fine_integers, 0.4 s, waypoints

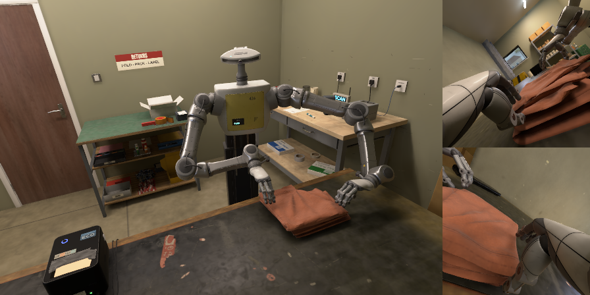R 527 14 59, 36 4 -93, 92 11 36, 103, tips 9 -7 133, 25 113 135, 7 113 136, -11 113 132. L 638 316 62, 23 -63 -74, -25 70 -67, 30, tips 15 -28 134, 25 -74 135, 7 -74 136, -11 -74 131. Base. Camera 1448 -247 768, -91 7 -42, 11 99 -8
52718,1391,5910,19000,21484,4041,10348,929,-697,13262,2489,11261,13464,686,11281,13562,-1147,11274,13182,63832,31629,6178,-4891,27769,-10649,2981,1482,-2774,13406,2484,-7359,13519,668,-7393,13555,-1132,-7411,13131,0,0,0

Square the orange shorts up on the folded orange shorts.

52718,1402,5913,18966,21540,4083,10365,889,-638,13268,2484,11282,13458,681,11302,13560,-1141,11294,13177,64310,29851,6152,-4893,27764,-10650,3024,1508,-2742,13413,2482,-7405,13518,665,-7417,13552,-1129,-7417,13128,-5,29,0
